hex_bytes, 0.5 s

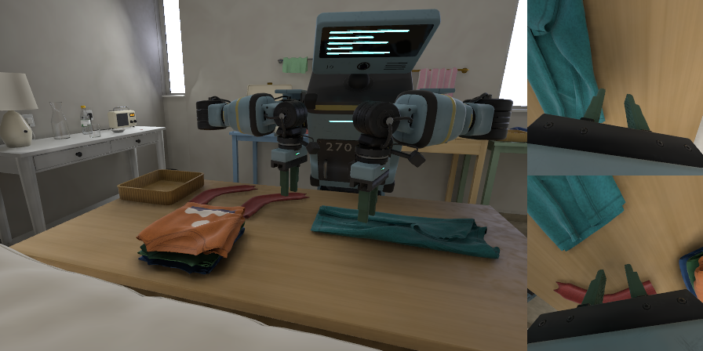R 72 265 799, 1 100 3, -62 3 -78, 35. L 229 261 617, 1 100 2, -61 3 -79, 35. Base. Camera 354, 0 27 96, 100 0 0

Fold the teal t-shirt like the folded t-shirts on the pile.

8596A785C7BE80BB92A8364F7B98207E1812B7CA69800800800
